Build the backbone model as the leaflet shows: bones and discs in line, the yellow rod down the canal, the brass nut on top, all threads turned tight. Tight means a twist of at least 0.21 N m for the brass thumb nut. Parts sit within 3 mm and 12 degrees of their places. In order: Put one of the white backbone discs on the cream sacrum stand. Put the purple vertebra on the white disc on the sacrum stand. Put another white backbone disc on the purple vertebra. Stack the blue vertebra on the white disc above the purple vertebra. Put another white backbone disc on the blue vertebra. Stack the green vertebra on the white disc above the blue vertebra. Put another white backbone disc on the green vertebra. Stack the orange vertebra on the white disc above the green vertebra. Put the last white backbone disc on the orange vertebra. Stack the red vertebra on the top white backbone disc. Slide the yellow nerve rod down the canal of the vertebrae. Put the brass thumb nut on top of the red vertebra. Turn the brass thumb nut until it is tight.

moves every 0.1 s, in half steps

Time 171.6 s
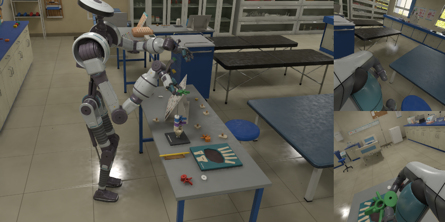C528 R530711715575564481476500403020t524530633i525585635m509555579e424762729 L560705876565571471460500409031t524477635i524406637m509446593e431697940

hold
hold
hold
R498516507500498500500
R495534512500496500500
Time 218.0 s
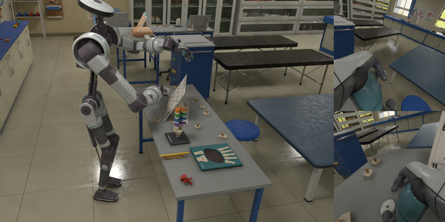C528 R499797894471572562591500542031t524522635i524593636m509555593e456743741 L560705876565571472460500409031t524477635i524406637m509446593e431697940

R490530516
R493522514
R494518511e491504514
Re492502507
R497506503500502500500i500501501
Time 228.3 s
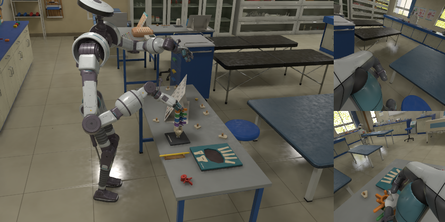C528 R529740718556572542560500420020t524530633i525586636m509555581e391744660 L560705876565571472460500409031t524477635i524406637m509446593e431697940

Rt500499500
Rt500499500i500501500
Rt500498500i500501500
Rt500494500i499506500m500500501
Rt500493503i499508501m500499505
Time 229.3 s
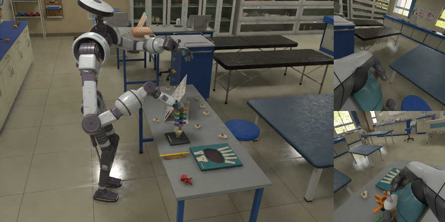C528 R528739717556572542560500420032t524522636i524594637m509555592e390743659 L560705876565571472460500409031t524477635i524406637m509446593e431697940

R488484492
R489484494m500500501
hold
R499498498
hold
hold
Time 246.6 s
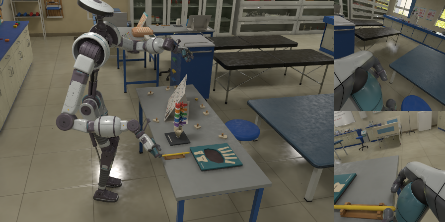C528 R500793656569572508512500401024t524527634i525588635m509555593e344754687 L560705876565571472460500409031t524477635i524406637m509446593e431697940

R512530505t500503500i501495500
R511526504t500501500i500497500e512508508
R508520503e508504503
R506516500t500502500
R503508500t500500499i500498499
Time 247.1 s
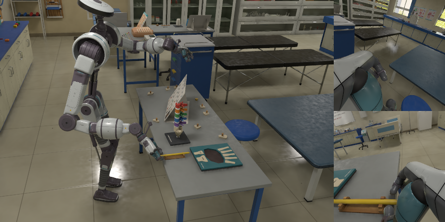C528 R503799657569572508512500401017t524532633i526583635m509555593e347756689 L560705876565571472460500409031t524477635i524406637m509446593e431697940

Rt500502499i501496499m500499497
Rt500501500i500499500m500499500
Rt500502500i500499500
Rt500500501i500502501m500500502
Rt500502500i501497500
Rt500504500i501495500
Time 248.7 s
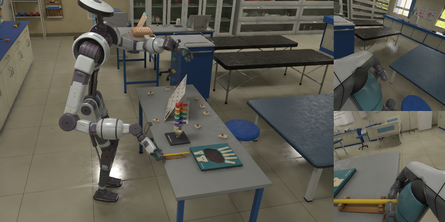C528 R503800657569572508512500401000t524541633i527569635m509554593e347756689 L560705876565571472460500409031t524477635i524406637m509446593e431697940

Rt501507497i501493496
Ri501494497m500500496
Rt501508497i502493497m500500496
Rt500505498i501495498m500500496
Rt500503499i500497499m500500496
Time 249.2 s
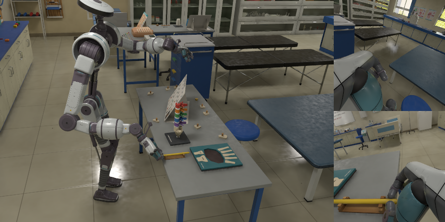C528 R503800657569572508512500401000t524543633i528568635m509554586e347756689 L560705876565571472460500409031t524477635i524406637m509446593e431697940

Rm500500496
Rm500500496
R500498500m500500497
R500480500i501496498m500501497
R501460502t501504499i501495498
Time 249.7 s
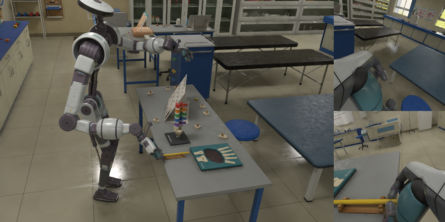C528 R503799657569572508512500401000t524542633i527568635m509555581e347756689 L560705876565571472460500409031t524477635i524406637m509446593e431697940

R505436503499498498500e500490479
R511422506497496497500e503488470
R529410509491488492500t501505498m500501499e510484460
R545412512483478486500e515482453
R556412512477472483500e516480449
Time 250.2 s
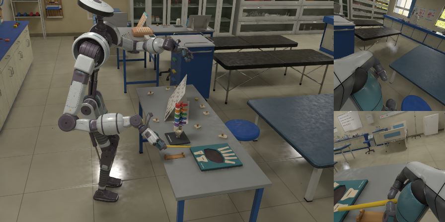C528 R508779659572568509519493402000t524542633i527568636m509556579e349753682 L560704876565571472460500409031t524477635i524406637m509446593e431697940

R553418512476472481500t500505498e518478450
R553416515474472480500i501495497e519478455
R548418519474472480500t500506497i501494496e517478456
R544422520474472480500t501507497i501493496
R541422523474472480500t501508497i501492496
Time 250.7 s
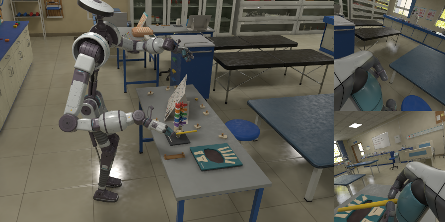C528 R521758663579559513539468414000t524542633i527568636m509556579e354748670 L560705876564571472460500409031t524477635i524406637m509446593e431697940

R539420524474472480500t502509496i502492495
R535422525474474480500t501509496e520478462
R532424528473474481500e521478463
R531424529473474481500e524478466
R528422532473472481500
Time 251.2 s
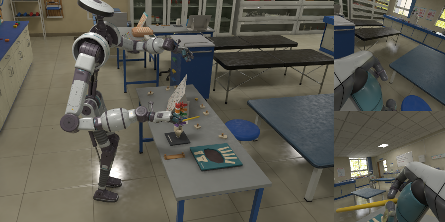C528 R530738670584550519549442435000t524543633i528568636m509556579e359743660 L560704876565571472460500409031t524477635i524406637m509446593e431697940

R523426533473472481500
R520430533473474481500
R519430534474474480500
R516430534473474481500
R515432535473474481500
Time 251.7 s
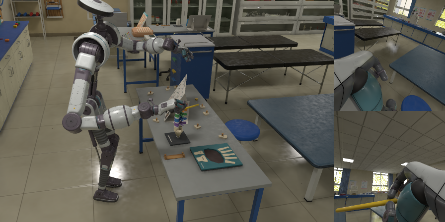C528 R536720679586543527550422462000t524543633i528568636m509556579e366737653 L560705876565571472460500409031t524477635i524406637m509446593e431697940

R513434536471474482500
R510438536473474484500
R507438536473474484500
R506440537473474484500
R503442540470474484500
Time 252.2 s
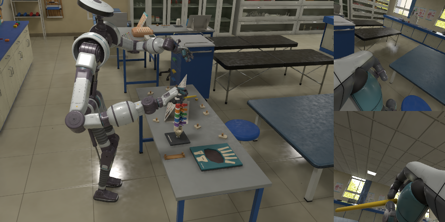C528 R538704689585538535543410494000t524543633i528568636m509556579e373730645 L560705876565571472460500409031t524477635i524406637m509446593e431697940

R503444540471474485500
R500448540470474487500
R500448540470474487500e539456466
R497450540468474488500e539454466
R496454538468474488500e541452467
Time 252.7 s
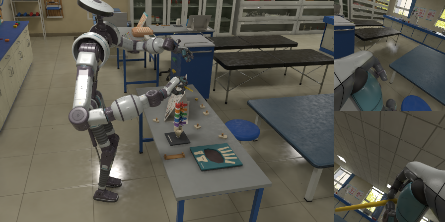C528 R538691699581539543530408527000t524543633i528568636m509556579e382719636 L560705876565571472460500409031t524477635i524406637m509446593e431697940

R497458537468476488500
R496458538468476488500
R495462536468476491500
R495464534465476491500
R495466531465478491500
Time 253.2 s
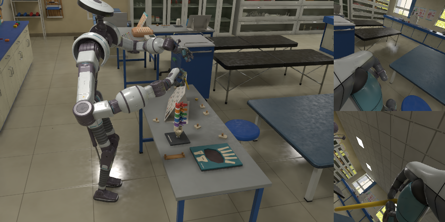C528 R537682708577544547515417553000t524543633i528568636m509556579e392704628 L560705876565571472460500409031t524477635i524406637m509446593e431697940

R495468531465478491500
R494472529467480492500
R494474529465480493500e542450487
R494476527464480492500e543456492
R496478522464480492500t502508497i501491495e547460496
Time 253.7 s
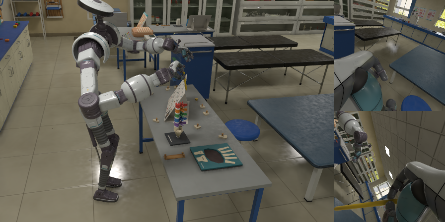C528 R535675716572553544496439579000t524543633i528568636m509556579e403691623 L560704876565571472460500408031t524477635i524406637m509446593e431697940

R497482518464482495500e547464496
R499482517464482495500e548468500
R499486514464482495500e549472505
R499488508464484495500e546474507
R500498503466488498500
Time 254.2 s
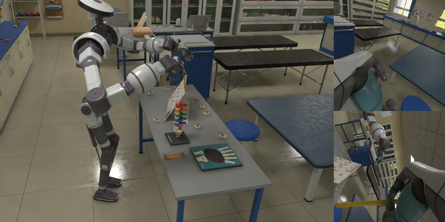C528 R535672719569562537480468592000t525542633i527568636m509556579e414683624 L560704876565571472460500409031t524477635i524406637m509446593e431697940

R500502500469490501500
R500508497472492501500
R502514496477492501500
R503520500487496501500
R502524506493498501500t501507497i501493495
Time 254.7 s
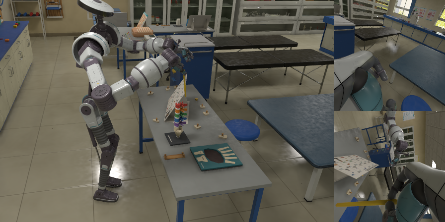C528 R535675718567569528473487596000t525542633i527568636m509556579e421680625 L560705876565571472460500409031t524477635i524406637m509446593e431697940

R502518506t501505499i501495497
Rt501504499i501496497
hold
Rm500499501
hold
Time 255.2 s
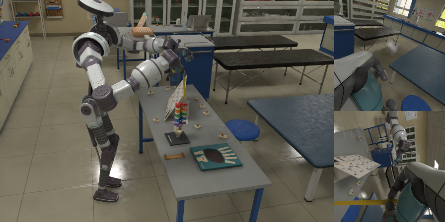C528 R535677719567569527473489596000t525542634i527568635m509556579e421680626 L560705876565571472460500409031t524477635i524406637m509446593e431697940

R498502501500500503500
R498504501497500505500
R497510503497500508500
R500520503495500510500
R500528503497500508500
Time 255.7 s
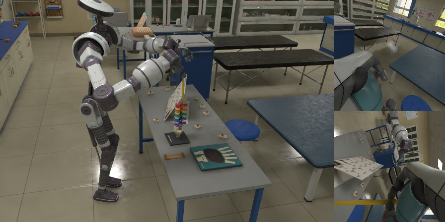C528 R535680719563574525474490596000t525542634i527568635m509555580e423680626 L560705876565571472460500409031t524477635i524406637m509446593e431697940

R501524502497500505500
R500516500498500504500
hold
hold
hold
R498504501
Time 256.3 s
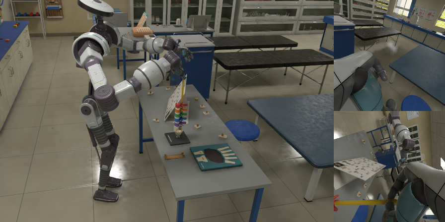C528 R535683719561575524474490596000t525542634i527568635m509555580e424681627 L560705876565571472460500409031t524477635i524406637m509446593e431697940

R501508502
R501510502498500501500
R501510502
R500510500
R500512500
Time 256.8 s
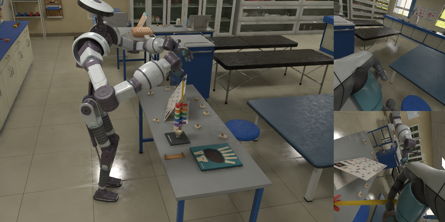C528 R535685720561576524474491596000t525542634i527568635m509555580e424681627 L560705876565571472460500409031t524477635i524406637m509446593e431697940

R500510500
R500510500
R500510500499500498500
R500512500
R500510500
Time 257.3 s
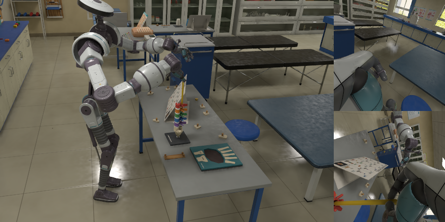C528 R535688720561576523474491596000t525542634i527568635m509555580e423682627 L560705876565571472460500409031t524477635i524406637m509446593e431697940

hold
hold
hold
R500508500
R500518500
R500530500
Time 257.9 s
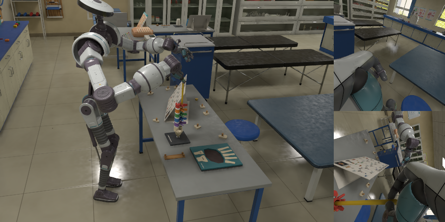C528 R535690720561576523474491596000t525542634i527568635m509555580e422683627 L560705876565571472460500409031t524477635i524406637m509446593e431697940

R500536500
R500538500
R500540500
R500540500
R500542500
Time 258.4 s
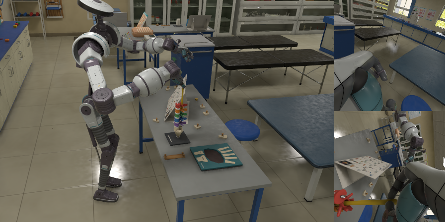C528 R535700720561576523474491596000t525542634i527568635m509555580e420686627 L560705876565571472460500409031t524477635i524406637m509446593e431697940

R500542500
R499542498
R499540498
R500540500
R500540500
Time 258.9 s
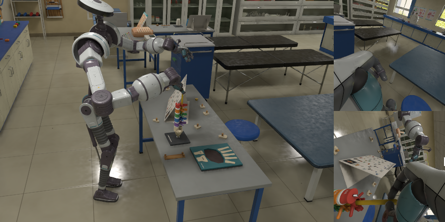C528 R535710720561576524474491596000t525542634i527568635m509555580e418689627 L560705876565571472460500409031t524477635i524406637m509446593e431697940

R500542500
R500540500500502500500
R500542500
R500542500t500504498
R500538500
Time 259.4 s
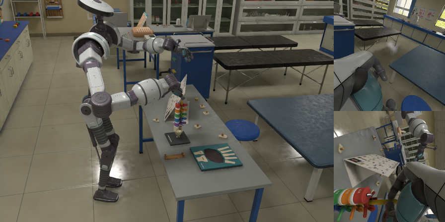C528 R535721720561576523474491596000t525542634i527568635m509555580e416692627 L560705876565571472460500409031t524477635i524406637m509446593e431697940

R500534500
R500530500
R500524500
R498518501
R500510500
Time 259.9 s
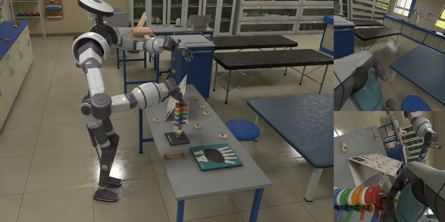C528 R535727720561576523474491596000t525542633i527568635m509555580e415694628 L560705876565571472460500409031t524477635i524406637m509446593e431697940

hold
hold
hold
Rt500502499i501497499
Rt500501500i500499500
Rt500499500i500501500
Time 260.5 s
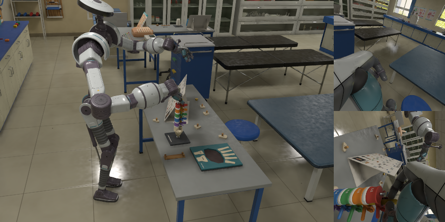C528 R535728720561576523475491596000t525542634i528569636m509555580e415695628 L560705876565571472460500409031t524477635i524406637m509446593e431697940

hold
Rt500498500i500501500
Ri500502500m500500501
Rt500495500i499507500m500499506
Rt500496500i499508500m500499509
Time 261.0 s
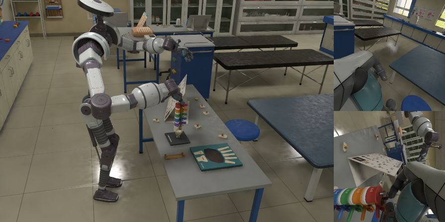C528 R535728720561576523475491596005t525539634i527574636m509554583e415695628 L560705876565571472460500409031t524477635i524406637m509446593e431697940

Rt500498500m500499509
Rt500501500m500500507
hold
R500498500
R500494500m500500501
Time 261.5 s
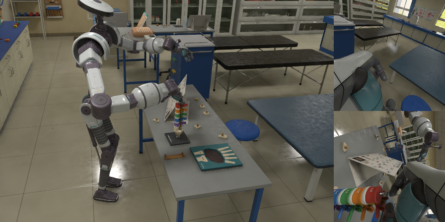C528 R535728720561576523475491596007t524539634i527578636m509554592e415695628 L560705876565571472460500409031t524477635i524406637m509446593e431697940

R500490500
R500490500
hold
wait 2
Lt500501501i500499502m500500501
Lt501506508i500492510m499499512
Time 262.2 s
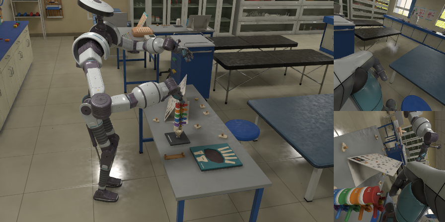C528 R535726720561576523475491596007t524539634i527578636m509554592e415694628 L560705876565571472460500409031t524477635i524406638m509446593e431697940

Lt500518516i502479516m498486538
Lt500528516i505471513m499451556
Lt500529508i506478506m501435546
Lt499517501i507491501m502442522
Lt498507499i505497500m502467503
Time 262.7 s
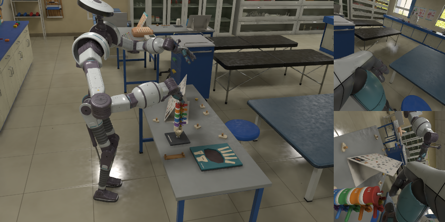C528 R535726720561576523475491596007t524539634i527578636m509554592e415694628 L560705876565571472460500409111t524510652i530374654m508384655e431697940

Lt498503500i503496500m501485500
hold
Lt499501500
hold
R499490498 L500500500500502500500t500496501i501503501m500503500
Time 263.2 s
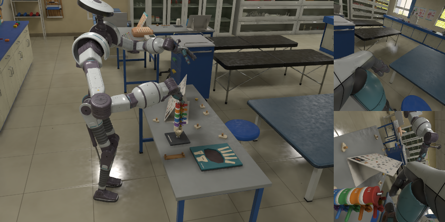C528 R535726720561576523475491596007t524539634i527578636m509554592e415694628 L560705876565571472460500409119t521513652i533371654m509369655e431697940

R499474498 L501500502501506502500t500492502i501506501m500507500
R496456495503500500500 L504498502501510504500t500490501i500509500m500510500
R493448492507504502500 L505498503502512506500t500489500i500509499m500511500
R491450487512510505500 L507498502504516507500t500490500m500511500
R491462484519518507500 L510500502505520509500t500490500i500505499m500511500
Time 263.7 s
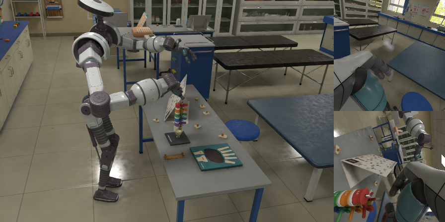C528 R534717718561576524478487597007t524539634i527578636m509554592e413690626 L561705876559574468452500412095t521499653i534384655m509383655e431694942

R490478482528522508500 L514500504505524509500t500490500i500507500m500511500
R487490485531524508500 L517502507508526509500t500489500i500509500m500511500
R486494483531526508500 L519502507508526509500t500490500i500510500m500511500
R486498483531526508500 L521504509508526509500t500491500i500511500m500511500
R486502483532526506500 L522510510508526509500t500491500i500511500m500511500
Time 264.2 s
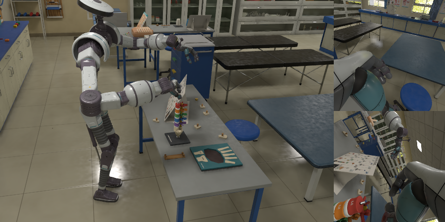C528 R531713714561573530500463593007t524539634i527578636m509554592e402686622 L565706877545581461434500425065t521484654i533397655m509401655e431690944

R485506486532526506500 L523512512509526508500t500492500i500511500m500511500
R485510486529526506500 L523514512509528508500t500491500i500511500m500505500
R483514486529526506500 L523516514510528505500t500492500i500506500m500505500
R483516486529528506500 L523518514510526505500t500497500i500505500m500504500
R481518487531528508500 L522524513511526506500t500497500i500503500
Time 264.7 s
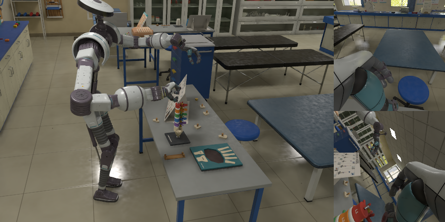C528 R527715711563569534520443579007t524539634i527578636m509554592e389685620 L570709880531586459419501441042t521473654i533411655m509411655e433688943

R481520487529528506500 L522524513511526506500t500498499m500502499
R480524489528526508500 L522526513510528505500t500499500m500501500e513494497
R480526489528526508500 L520528514510528505500t500499500i500501500e513494497
R481524490528528508500 L520530514511526504500
R478528490529528509500 L519532513511526504500
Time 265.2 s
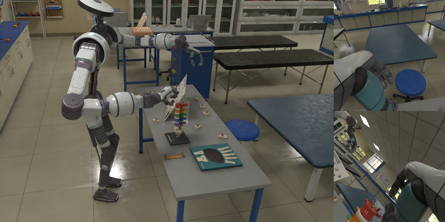C528 R522720708567565535543427553007t524539634i527578636m509554592e376694622 L575717884516591463407501464036t521471653i533414655m509414655e437687942

R478528490529528509500 L517534514511526504500
R478532490528528510500 L519536515510526502500
R479534491526528509500 L517538514510528502500
R481534493526528509500 L516540512511528501500
R479536491528528510500 L516540512511528501500
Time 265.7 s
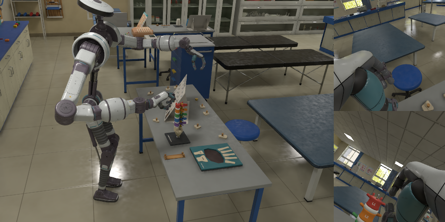C528 R517727706570563535557422525007t524539634i527578636m509554592e362708631 L578725887506595468401501485036t521470653i533414655m509414655e441689939

R478538493526528512500 L515542511511526501500
R479538494526528512500 L512544511511526501500
R482538495526528512500e462548541 L512546511510526499500
R480538496526528512500e467546545 L512546511510528499500
R482538497526528512500 L511548509510528499500
